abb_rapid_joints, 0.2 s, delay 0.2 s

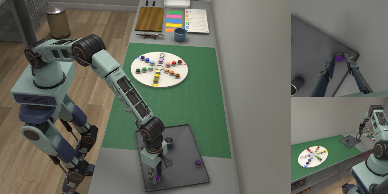R joints 31 59 -4 70 5 45 -6, 574 -354 859, 9 -5 -99, -50 -87 0, 35. Torso joints 402. Base. Camera 585 -940 1867, -7 72 -69, 99 10 0
MoveAbsJ [31.1,59.4,-3.8,69.6,5.3,45.5,-6.4], vmax, fine, tool0;
g_MoveTo 34.8;
Set_torso [401.7];
Set_base [0.0,0.0,0.0];

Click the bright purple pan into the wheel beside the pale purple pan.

MoveAbsJ [31.1,59.6,-3.8,69.6,5.3,45.2,-6.4], vmax, fine, tool0;
g_MoveTo 17.5;
Set_base [0.0,-0.1,0.0];
